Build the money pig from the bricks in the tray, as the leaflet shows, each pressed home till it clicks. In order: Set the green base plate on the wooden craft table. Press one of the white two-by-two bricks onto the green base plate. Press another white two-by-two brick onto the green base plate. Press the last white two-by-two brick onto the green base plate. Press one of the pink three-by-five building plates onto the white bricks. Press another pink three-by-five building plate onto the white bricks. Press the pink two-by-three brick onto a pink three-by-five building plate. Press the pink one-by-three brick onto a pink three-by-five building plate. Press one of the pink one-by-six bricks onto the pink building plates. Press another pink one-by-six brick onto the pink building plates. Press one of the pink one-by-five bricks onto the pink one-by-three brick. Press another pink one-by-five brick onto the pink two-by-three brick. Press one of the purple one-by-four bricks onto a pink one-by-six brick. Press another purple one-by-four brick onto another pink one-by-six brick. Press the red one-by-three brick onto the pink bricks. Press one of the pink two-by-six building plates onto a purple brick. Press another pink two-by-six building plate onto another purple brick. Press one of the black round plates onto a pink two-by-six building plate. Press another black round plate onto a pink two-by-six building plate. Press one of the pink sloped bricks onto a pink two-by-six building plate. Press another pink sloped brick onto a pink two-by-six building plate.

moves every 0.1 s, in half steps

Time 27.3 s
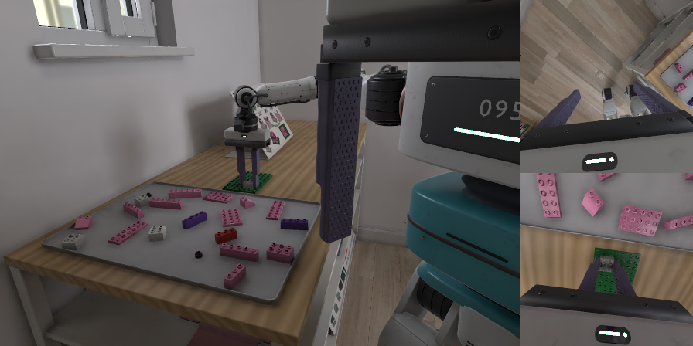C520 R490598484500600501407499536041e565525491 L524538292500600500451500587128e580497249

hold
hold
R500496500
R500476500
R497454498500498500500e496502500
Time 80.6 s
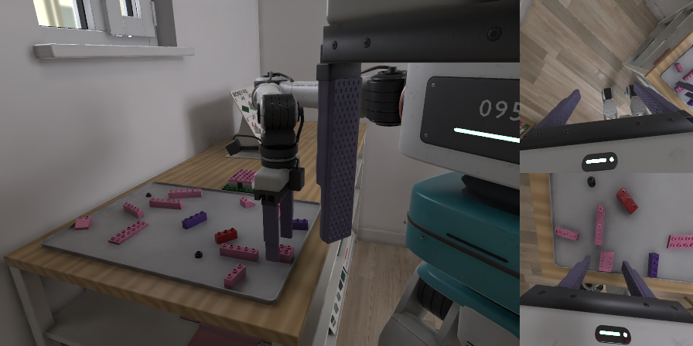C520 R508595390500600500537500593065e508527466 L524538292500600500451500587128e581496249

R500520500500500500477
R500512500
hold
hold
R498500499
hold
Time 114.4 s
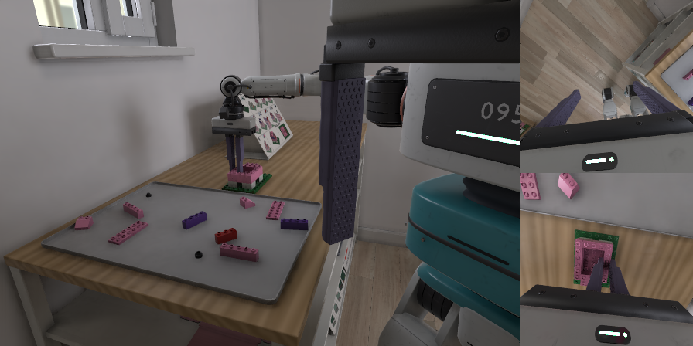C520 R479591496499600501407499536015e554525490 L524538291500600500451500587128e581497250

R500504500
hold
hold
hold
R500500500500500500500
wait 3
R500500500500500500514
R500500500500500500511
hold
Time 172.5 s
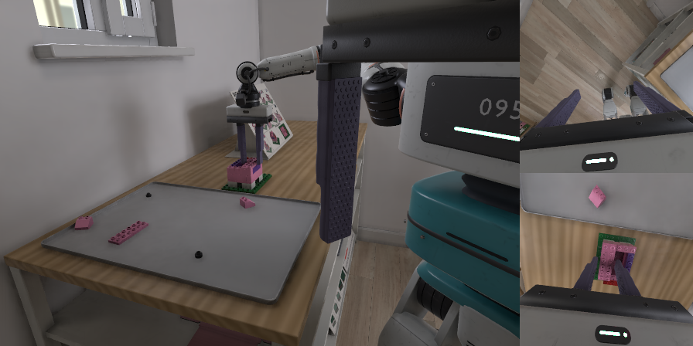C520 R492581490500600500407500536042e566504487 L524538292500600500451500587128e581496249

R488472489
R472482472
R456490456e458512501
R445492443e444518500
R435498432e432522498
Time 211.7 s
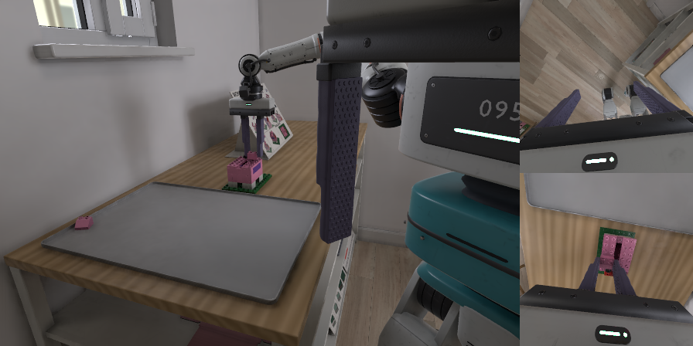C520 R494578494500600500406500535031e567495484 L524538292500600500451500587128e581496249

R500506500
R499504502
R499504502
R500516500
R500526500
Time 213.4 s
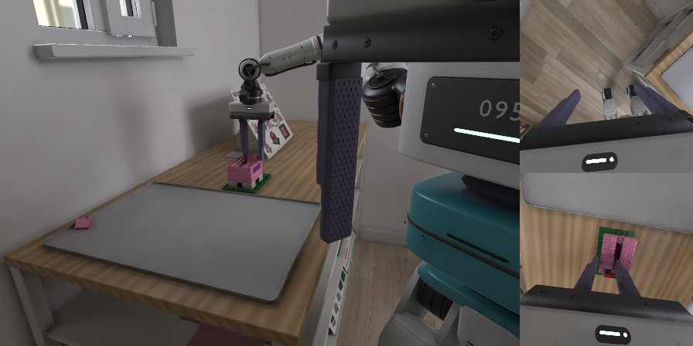C520 R494580494499600500406499535042e566495484 L524538292500600500451500587128e581496249

hold
hold
R500486500
R500462500
R492458493498504499500
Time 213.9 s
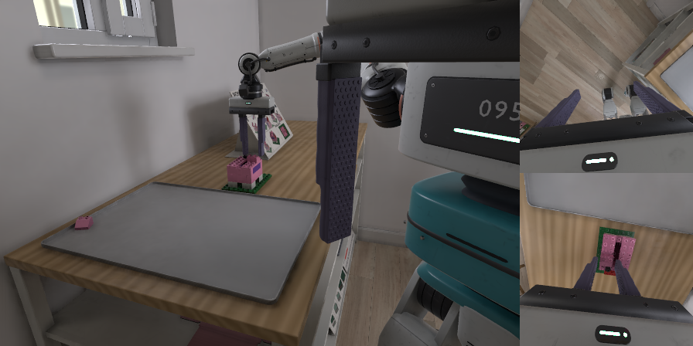C520 R493575494499600500407499535042e567494484 L524538292500600500451500587128e581496249

R476474481495510501500
R457490470494516503500
R442496460494520503500
R430500450491522504500
R418508446490524506500
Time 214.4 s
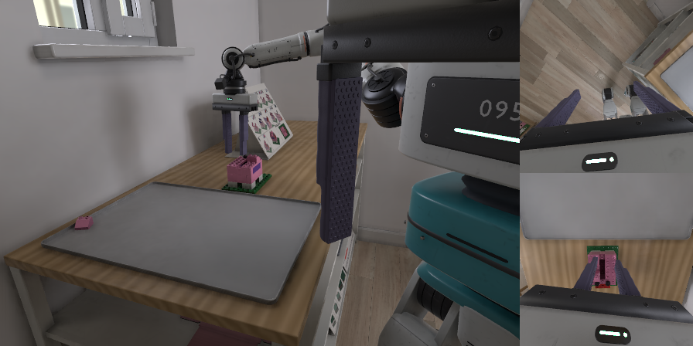C520 R478573484496600493414500551042e557495484 L524538292500600500451500587128e581496249

R413512443492524507500
R412510440492524507500e438536499
R412506440491524508500e439542497
R411506442492524509500
R411508442492524509500
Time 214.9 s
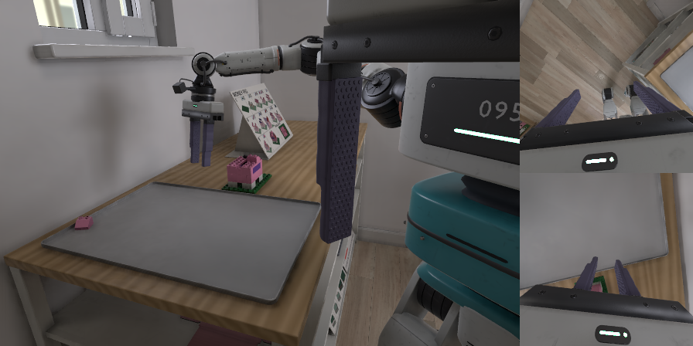C520 R454575468488598487428500570042e539506483 L524538292500600500451500587128e581496249

R410510441492524509500
R410510441494524510500
R410510443494524510500
R409512445494524510500e426612452
R409514445496526511500
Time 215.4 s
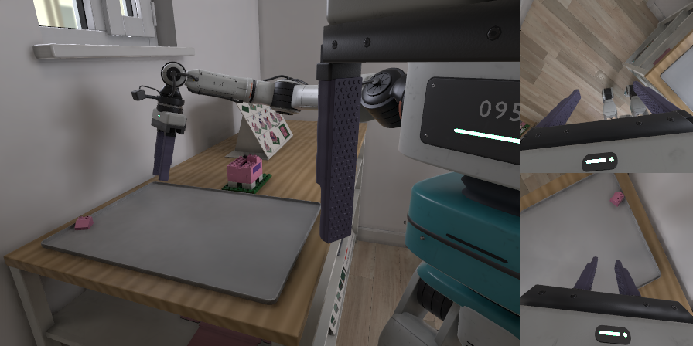C520 R429579452477596484447501585042e519531475 L524538292500600500452500587128e581496249

R409510442497524512500
R410514443496524511500
R410518443497524512500
R411520446497524512500
R416522449497524512500
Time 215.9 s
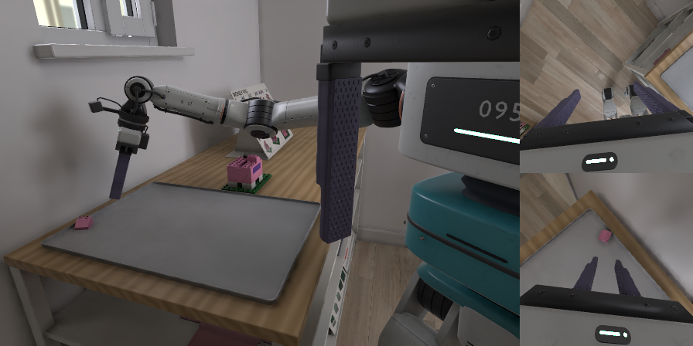C520 R405584437465593487468501595042e502542455 L524538292500600500451500587128e581496250

R422522455499524513500
R433522464499524513500
R444518472499522513500
R459516483500518512500
R471512490502512508500
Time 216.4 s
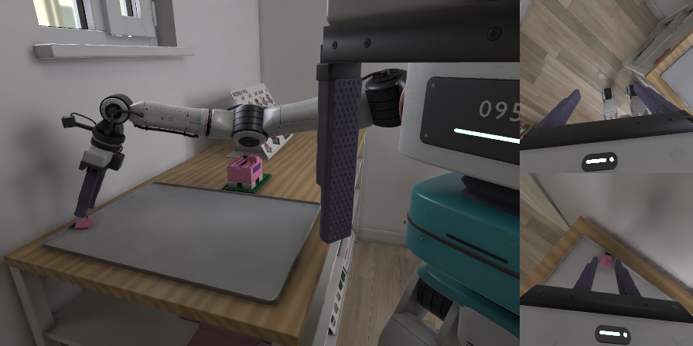C520 R391589428456589493486501599042e495543441 L524538292500600500451500587128e581496249

R482508494501508505500
hold
hold
hold
hold
hold
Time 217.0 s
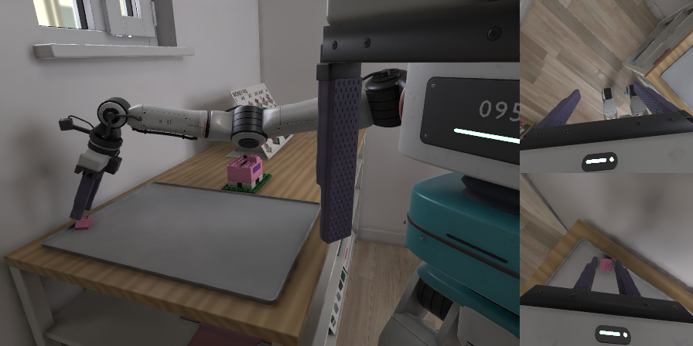C520 R389590428453588495490500600042e494543439 L524538292500600500451500587128e581496249

R500514500
R500528500
R500534500
R500530500
R500520500
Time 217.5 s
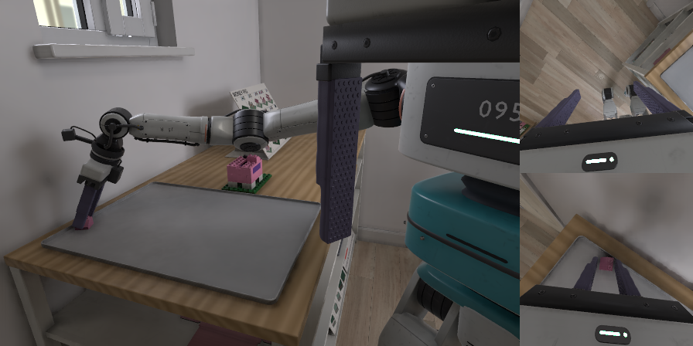C520 R389597428453588495490500599042e495545439 L524538292500600500451500587128e581496249

R500512500
hold
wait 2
R500500500500500500460
R500500500500500500460
R500500500500500500460
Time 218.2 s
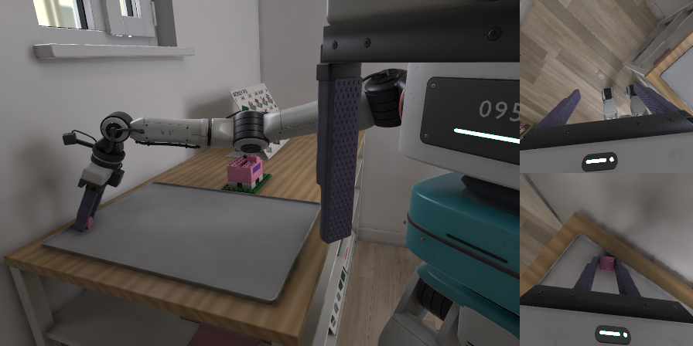C520 R389599428453588495490500599042e495546439 L524538292500600500451500587128e581496249

hold
R500500500500500500490
R500500500500500500490
R500500500500500500490
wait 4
R500486500
R503472502500498500500
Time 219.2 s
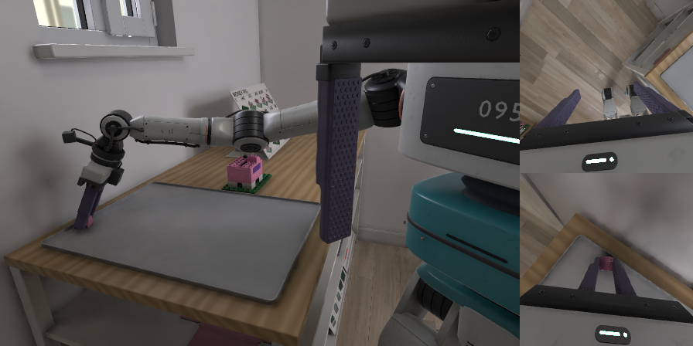C520 R389596428453588495490500599031e495546439 L524538292500600500451500587128e581496249

R514470508500486500500
R530476513500472500500
R551484523498458499500
R570490531498448499500e545510577
R585494537498444499500
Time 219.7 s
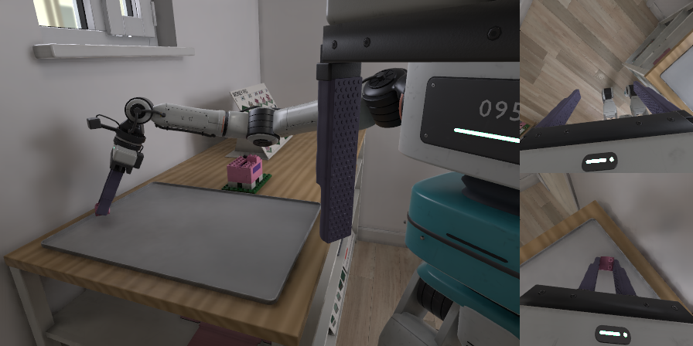C520 R402591434457588480456499590031e502546454 L524538292500600500452500587128e581496249

R594500541499444497500
R597502545499442497500
R598504546499444497500
R595504544498446499500
R591504539498448499500e547402550
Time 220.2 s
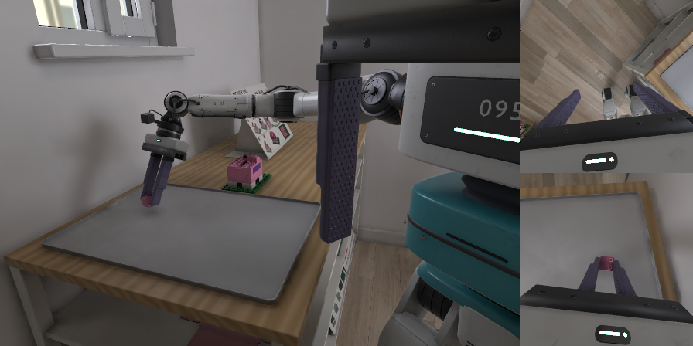C520 R426592444471588463420499560031e520537475 L524538292500600500451500587128e581496249

R585506537499448497500e530392529
R582508538499446497500e516418509
R571510537498448499500e511466504
R559516530498452499500e502502501
R542518520501460498500
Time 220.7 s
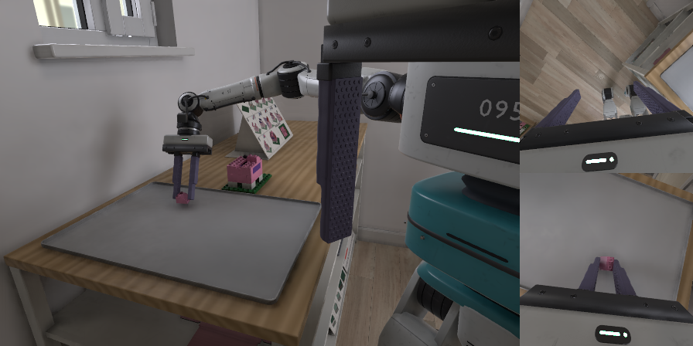C520 R447595454494588453401500512031e524520479 L524538292500600500451500587128e581496249

R528518512501472498500
R515516506501486498500
R505512503
R500506500
R500504500500500500500
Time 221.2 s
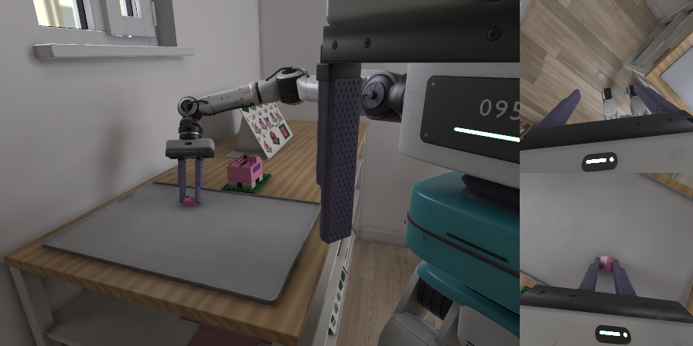C520 R450598455499588453400500502031e524524479 L524538292500600500451500587128e581496249

hold
hold
R500500500500500500515
R500500500500500500511
hold
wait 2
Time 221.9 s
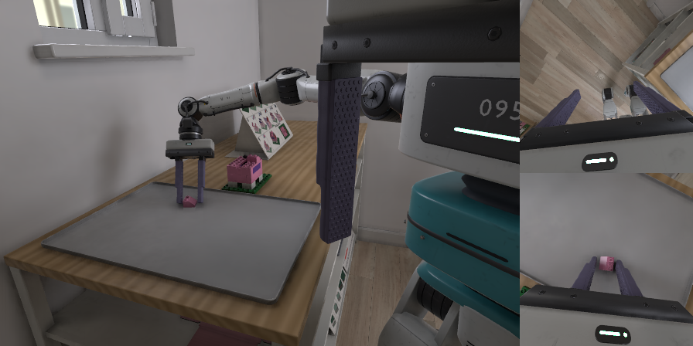C520 R450598455499588453400500502043e524524479 L524538292500600500451500587128e581496249

hold
hold
R500480500
R500454500
R498456499504510500500
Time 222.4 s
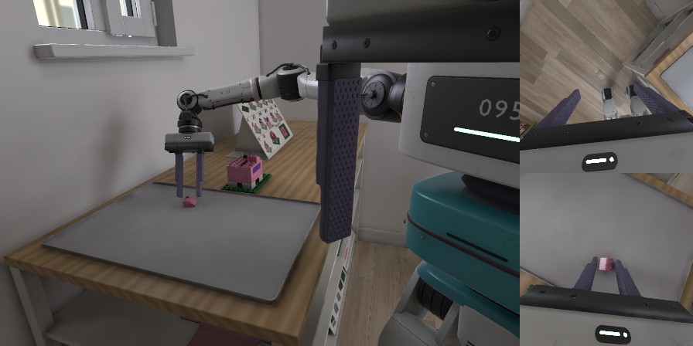C520 R449592455498588453400500503042e524522479 L524538292500600500451500587128e581496249

R496480500509526501500
R496498502513542498500
R495500504515554497500
R496500502517560494500
R496500502517560491500
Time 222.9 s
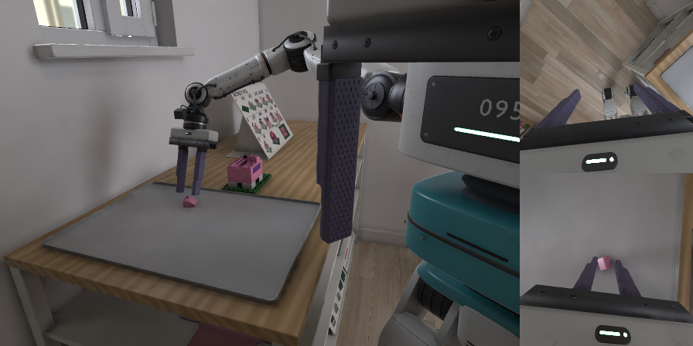C520 R448591455485594469409500543042e529502478 L524538292500600500451500587128e581496249

R496500502515560490500
R499500502513560489500
R502500501513560489500
R502500501512560486500
R503498499509560484500
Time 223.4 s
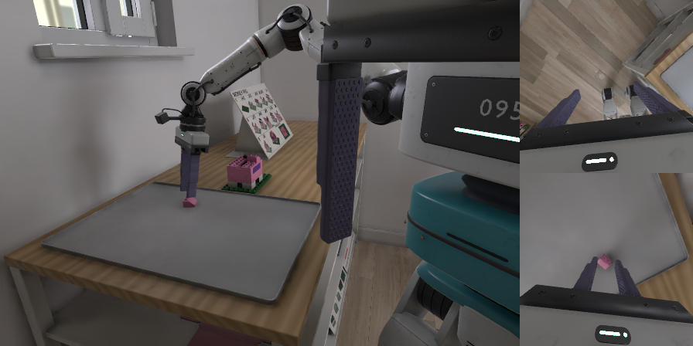C520 R448592456486599493452500588042e524489468 L524538292500600500451500587128e581496249

R503498499507560483500
R503500499506558482500
R505500499503554483500
R504500500503542488500
R503500499502528492500
